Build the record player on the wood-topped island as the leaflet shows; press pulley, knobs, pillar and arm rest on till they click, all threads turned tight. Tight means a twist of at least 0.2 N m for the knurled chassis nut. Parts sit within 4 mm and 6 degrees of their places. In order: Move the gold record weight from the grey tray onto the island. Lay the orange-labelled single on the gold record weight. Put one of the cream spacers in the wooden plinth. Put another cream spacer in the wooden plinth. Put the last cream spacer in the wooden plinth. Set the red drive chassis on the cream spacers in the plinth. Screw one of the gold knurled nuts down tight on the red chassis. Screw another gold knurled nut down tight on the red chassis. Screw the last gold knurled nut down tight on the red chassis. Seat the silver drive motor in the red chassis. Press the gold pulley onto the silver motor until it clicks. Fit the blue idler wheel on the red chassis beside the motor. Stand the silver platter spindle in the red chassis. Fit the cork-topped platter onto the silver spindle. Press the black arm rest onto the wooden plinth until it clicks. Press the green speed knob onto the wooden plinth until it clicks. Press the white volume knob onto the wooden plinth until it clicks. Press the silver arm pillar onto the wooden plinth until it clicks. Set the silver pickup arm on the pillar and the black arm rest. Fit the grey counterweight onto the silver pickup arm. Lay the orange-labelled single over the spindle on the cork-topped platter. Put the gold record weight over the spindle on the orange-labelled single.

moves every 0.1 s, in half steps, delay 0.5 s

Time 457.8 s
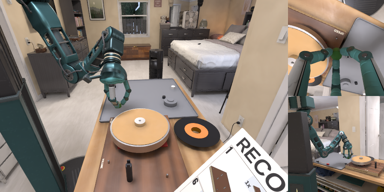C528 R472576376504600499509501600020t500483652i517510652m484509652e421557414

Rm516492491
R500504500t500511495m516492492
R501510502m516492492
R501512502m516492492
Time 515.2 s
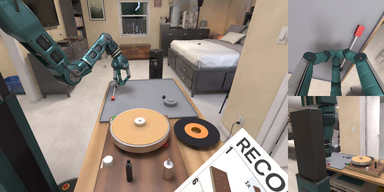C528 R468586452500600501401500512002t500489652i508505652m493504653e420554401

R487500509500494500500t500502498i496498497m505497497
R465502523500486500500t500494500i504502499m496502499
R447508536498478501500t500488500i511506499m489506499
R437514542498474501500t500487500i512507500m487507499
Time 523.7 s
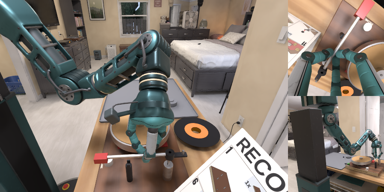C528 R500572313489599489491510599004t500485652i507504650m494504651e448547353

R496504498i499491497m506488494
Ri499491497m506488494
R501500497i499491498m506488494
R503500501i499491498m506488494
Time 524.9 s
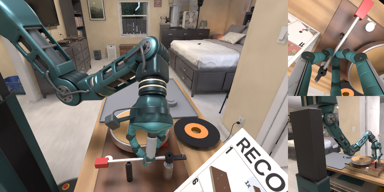C528 R500576313490599489490510599004t500485652i507504650m494504651e447548354

Ri499491497m506488494
Ri499491498m506488494
R500500500500498507500i499491498m506488494
R503500501499498510500i499491498m506488494
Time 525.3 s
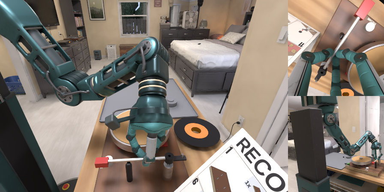C528 R500576313490599489490510599004t500485652i507504650m494504651e446548354

R504502499498500508500i498491497m506488494
R504506499i498491497m506488494
R501506502i498491497m506488494
R499504503i498491497m506488494
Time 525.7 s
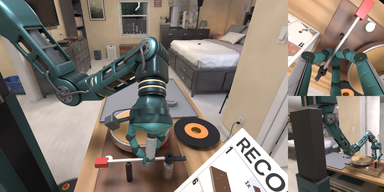C528 R500576313489599489490510599004t500485652i507504650m494504651e446548354

R501504502i498491497m506489494
R503506498i499491497m506488494
R502506499i499491497m506488494
R500504500i498491497m506489494
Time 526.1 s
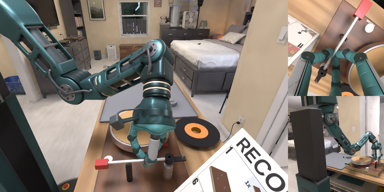C528 R500577313484598488490510599004t500485652i507504650m494504651e448547354

R500506500i498491497m506489494
Ri499491497m506489494
R500504500i498491497m506489494
Ri498491497m506489494
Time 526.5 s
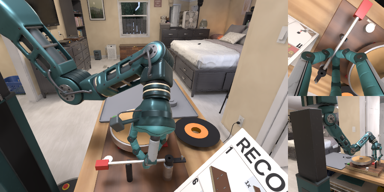C528 R500578313484598488490510599004t500485652i507504650m494504651e448547354

Ri498491497m506489494
Ri498491497m506489494
Rt500513493i498495498m506493496
Rt500505498i500498500m502497499
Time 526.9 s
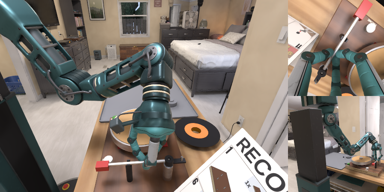C528 R500579313485598488490510599004t500485652i507504650m494504651e448548354

R502500499500502500500t500499500i501500500m499500500
Rt500499500i501501500m499501500
R502494499500500500500t500499500i502501500m498501500
R501470502500498500500t500498500i502501500m498501500
R501446504t500495499i506504500m493504499
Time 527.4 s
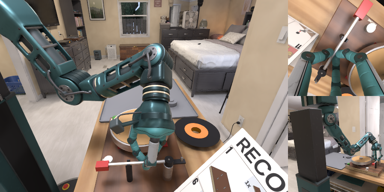C528 R500579313485598488490510599004t500485652i507504650m494504651e447548354

R504440517502494499500i508505501m490506500
R506452534503488498500i508505502m491505501
R512474569505480497500t500499500
R520494598507470496500i503502501
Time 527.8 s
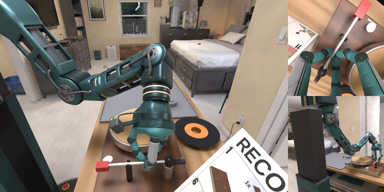C528 R500579313484598488490510599008t500482653i509505650m492505651e448548354

R523508620508464494500
R525512630509460492500
R525512635510458493500
R525512635511458495500
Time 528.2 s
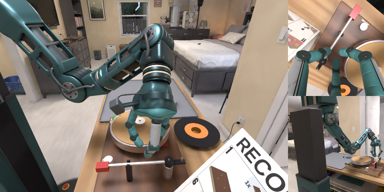C528 R501568316486598489486509599023t500478652i516509651m483510651e451546354

R527512634513460494500
R529514632513460494500
R527518634511458498500
R527524634508458497500
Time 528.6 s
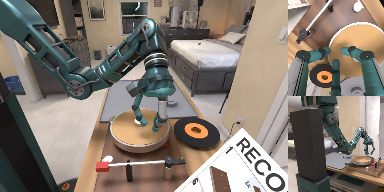C528 R506568339493599491463506593027t500477652i519511652m482511652e448548364

R529532632504460499500
R528536631503460501500
R527538629502460499500
R527538629502460499500
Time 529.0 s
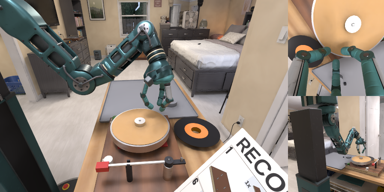C528 R512571367499600497438502578027t500477652i519511652m481511652e447549374

R527538629502462499500
R528538628503462498500
R527536619503464498500
R523534605502468499500
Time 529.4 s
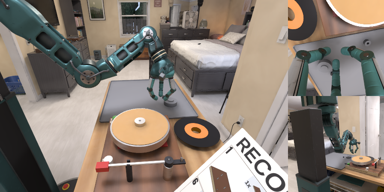C528 R518577394499600499418499557028t500477652i519511652m481511652e448547384

R518534577501476497500
R512534547501484497500
R507522522
hold
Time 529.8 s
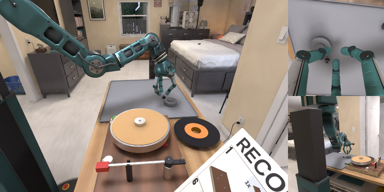C528 R524585421499600500405499532028t500477652i519511652m481511652e451540395

R502500499502500499500
hold
R502502499
R502514499t500501500
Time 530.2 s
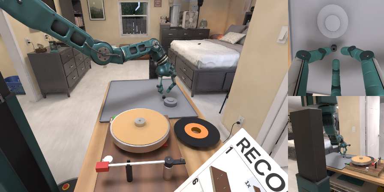C528 R527592438499600499401499514028t500477652i519511652m481511652e455531404

R503528498
R503534498
R502530499
R500520500
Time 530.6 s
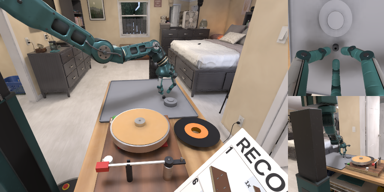C528 R528593439500600500401500513028t500477652i519511652m481511652e456531405

R500510500
hold
hold
R500500500
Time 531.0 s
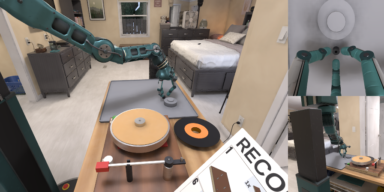C528 R528598439500600500401500513027t500478652i519511652m481511652e457529405

hold
Rt500502500i498499500m501499500
Rt500505500i496498500m503498500
hold
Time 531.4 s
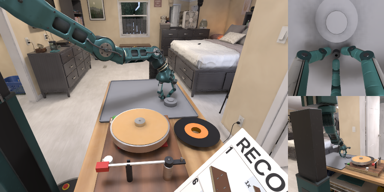C528 R528601439500600500401500513027t500478652i519511652m481511652e457529405

Rt500505500i496498500m503498500
Rt500505500i496498500m503498500
Rt500505500i496498500m503498500
Rt500500499i501500500m504498500
Rt500504498i495497497m504498498
Rt500508496i490494494m509495495
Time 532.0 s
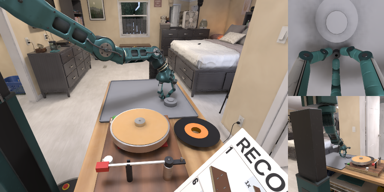C528 R528601439500600500401500513021t500482652i516509652m484510652e457529405

hold
R499496498
R499474496
R499450491500504500500
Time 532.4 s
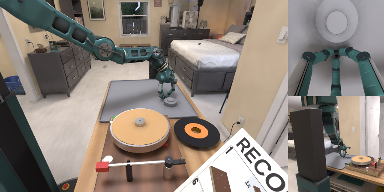C528 R528601439500600500401500513016t500485653i514508653m485508653e457529405

R499440474500510500500
R498446451500518500500t500508496i490494495m510494494
R498456417500530500500t500509496i488493494m511494493
R498462393500540500500t500510495i487493493m513493493
